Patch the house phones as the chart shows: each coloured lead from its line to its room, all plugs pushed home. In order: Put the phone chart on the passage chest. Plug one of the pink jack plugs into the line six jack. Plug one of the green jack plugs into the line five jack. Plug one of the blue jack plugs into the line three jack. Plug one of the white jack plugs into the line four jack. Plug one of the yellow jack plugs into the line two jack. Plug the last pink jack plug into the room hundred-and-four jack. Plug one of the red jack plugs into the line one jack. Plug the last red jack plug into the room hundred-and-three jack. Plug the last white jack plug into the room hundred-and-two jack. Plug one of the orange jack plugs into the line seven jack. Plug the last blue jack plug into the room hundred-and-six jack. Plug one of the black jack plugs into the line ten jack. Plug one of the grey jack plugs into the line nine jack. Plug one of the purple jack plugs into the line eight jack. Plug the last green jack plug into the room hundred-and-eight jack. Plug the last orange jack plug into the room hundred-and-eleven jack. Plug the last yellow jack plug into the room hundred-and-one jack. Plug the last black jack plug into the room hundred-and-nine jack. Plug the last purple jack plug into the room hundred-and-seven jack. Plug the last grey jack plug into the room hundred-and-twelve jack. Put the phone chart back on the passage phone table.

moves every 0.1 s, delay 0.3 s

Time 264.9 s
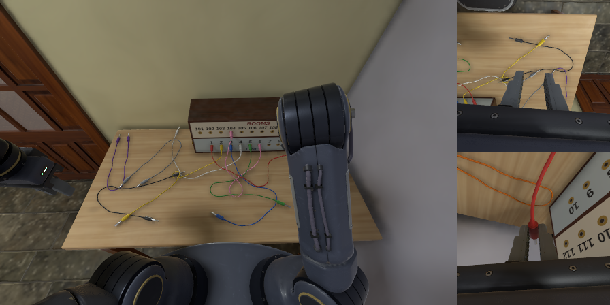C552 R575646370540586530440500580013e529546296 L401600295500599511400499504028e414547211 E500552

R430500502500471500500
R429500502500471501500
R429500501500471501500
R429501501500474501500
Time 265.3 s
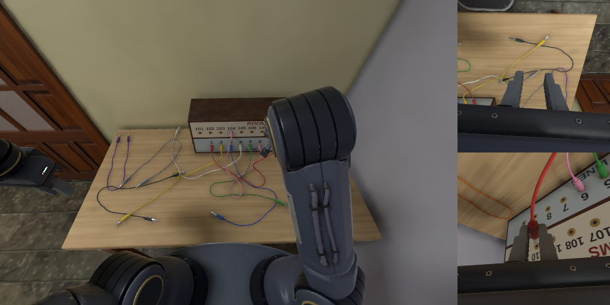C552 R550645372528586542417501555013e525543290 L401600295500599511400499504028e414547211 E500552

R432503501500477500500
R432506501500481500500
R433509501500485500500
R444511505500489501500
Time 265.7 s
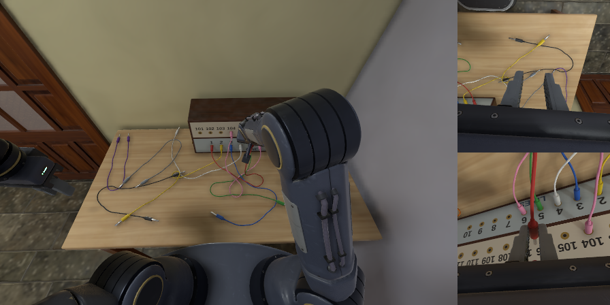C552 R521645372510587549402500519013e524542286 L401600295500599511400499504028e414547211 E500552

R456513510500492501500
R476513517500496501500
R491512521
R500507515
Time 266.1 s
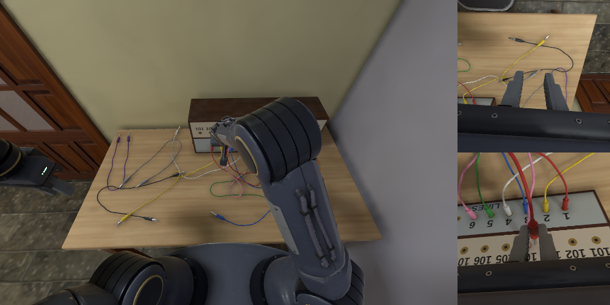C552 R495649374500587550400501499013e516546288 L402600295500599511400499504028e414547211 E500552

R502501505
hold
R501499499 L501499498
hold
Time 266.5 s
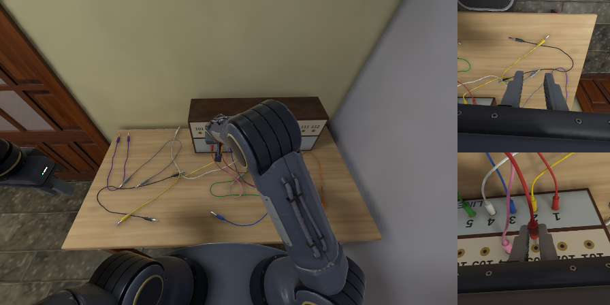C552 R490654381498587550400500497013e513552295 L402600295500599511400499504028e414547211 E500552

hold
R501499502
R501498505
R501499508
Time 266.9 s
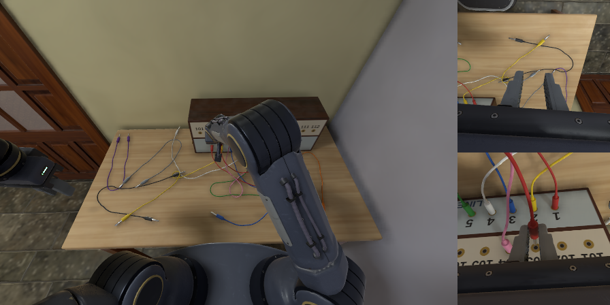C552 R490654381498587550400500497013e513553295 L402600295500599511400500504028e414547211 E500552

R501499507
R500499506
R500499505
R501499504
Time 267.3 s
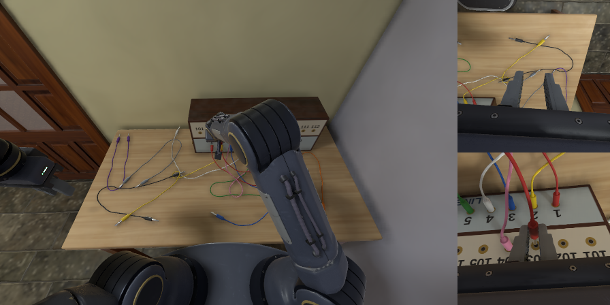C552 R490654384499587550400500497013e513554297 L402600295500599511400499504028e414547211 E500552

R501499503
R501499502
hold
R501499499
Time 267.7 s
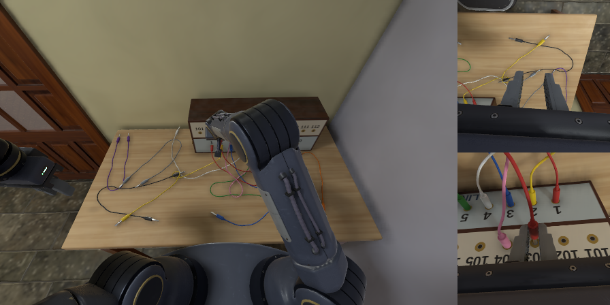C552 R490654386498587550400500497013e514555299 L402600295500599511400499504028e414547211 E500552

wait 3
R502499499
hold
hold
R502499503
R502499507
R501499510
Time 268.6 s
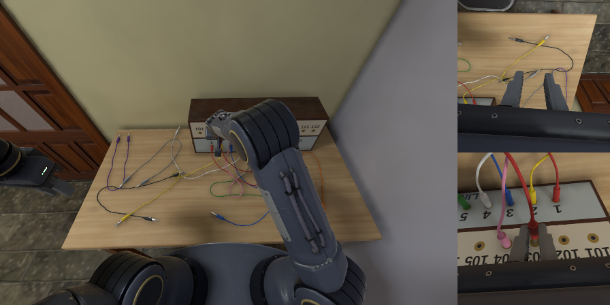C552 R490654386498587550400500497013e514555299 L402600295500599511400500504028e414547211 E500552

R501499512
R501499512
R501499512
R501498514
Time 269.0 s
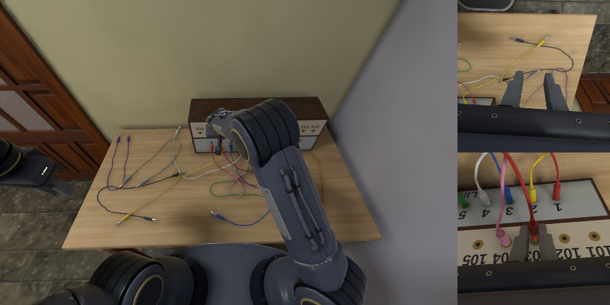C552 R490654388498587549400500497013e515556301 L402600295500599511400499504028e414547211 E500552

R501498514
R501498512
R501498511
hold
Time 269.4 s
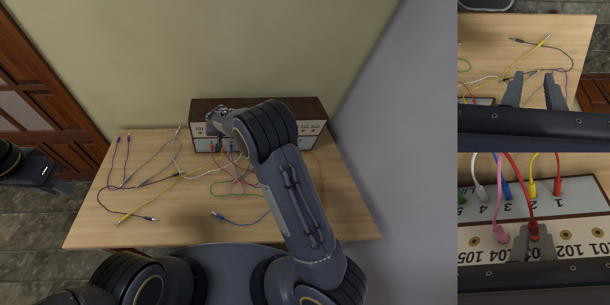C552 R490654392499587549400500497013e515558304 L402600295500599511400499504028e414547212 E500552

hold
hold
R501498506
R501498503
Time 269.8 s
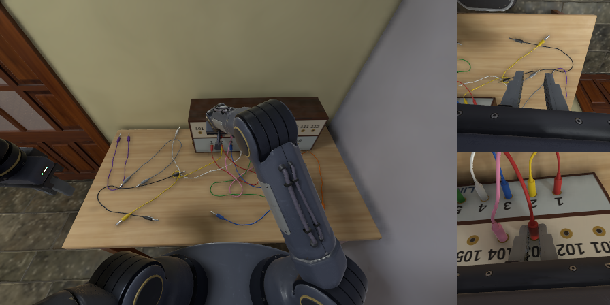C552 R490654393499588547400500497013e515559305 L401600295500599511400499504028e414547212 E500552

R501498500
R501499499502500500516
hold
R501499499
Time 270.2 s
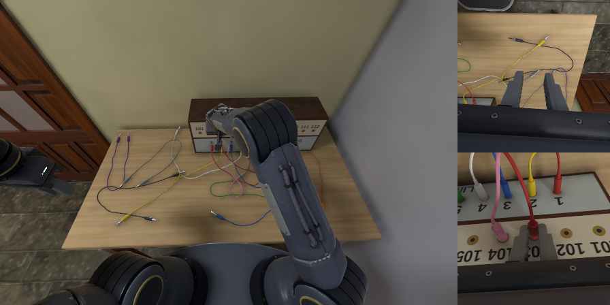C552 R490654392499587549400500497013e515558304 L401600295500599511400500504028e414547211 E500552

hold
hold
hold
hold
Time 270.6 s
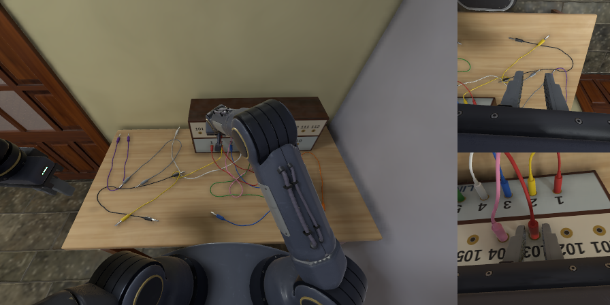C552 R490654392499587549400500497029e515558303 L402600295500599511400499504028e414547211 E500552

hold
R503489490 L503505511501500500507
R506480480 L506513525503500500500
R514474471499499500500 L509520540504500500500
R525474466497499500500 L511525550505499500500
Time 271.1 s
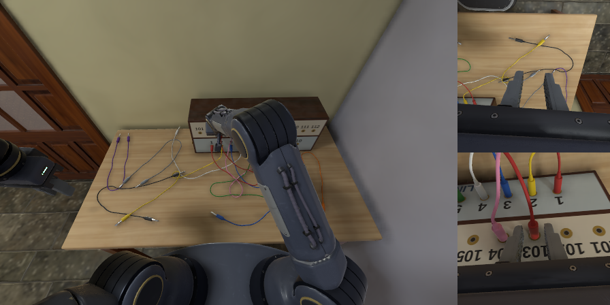C552 R491652391499587550400500497029e515557302 L402601296500599511400500504028e414546212 E500552

R538475462496500500500 L512528556506499500500
R548476458495499500500 L512529558506499500500
R552478455494499500500 L511528557506499500500
R554477454493499499500 L512529558507500500500
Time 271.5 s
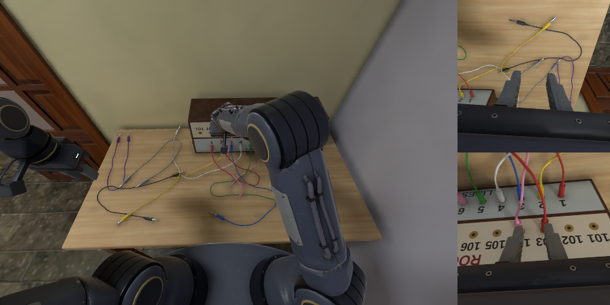C552 R497643380498588548400500496029e520548294 L405609313500599516400500503035e415541224 E500552

R554477454493499499500 L511529558507500500500
R554477454494499499500 L511529558507499500500
R554477454494499499500 L511529558506499500500
R553477455493499499500 L511529558506499500500
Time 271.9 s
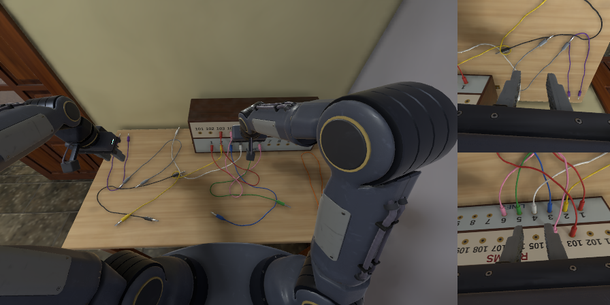C552 R520633360498592540400500494029e545533277 L409623339501597524400500503035e422533255 E500552

R554477455493500499500 L511529559507499500500
R553477455493500499500 L511528557507499500500
R554477454494499499500 L511529558507500500500
R554477454494499499500 L511529558507500500500
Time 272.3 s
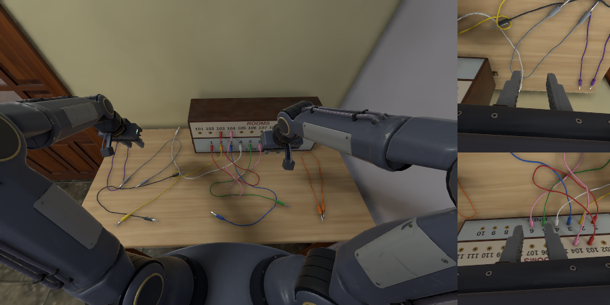C552 R539625344497594533400500493029e562531263 L413634360500595530400500501035e427536275 E500552

R554477454493500499500 L511529559507499500500
R553477454493500499500 L511528558506499500500
R553477455493499498500 L510529558506499500500e510540544
R554476454493499498500 L511530559507500499500e510545543
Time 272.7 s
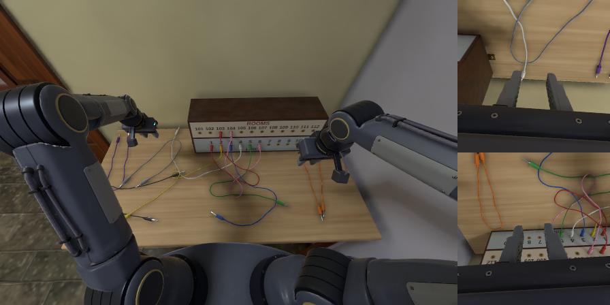C552 R561616325497597526400499492029e588538242 L417646384500593538400500500035e430546296 E500552

R552476455493499499500 L510528557507500500500e509548539
R549478457494500499500 L509526553506499500500
R541482464495500499500 L508521544505499500500
R529487474496500499500 L505515531
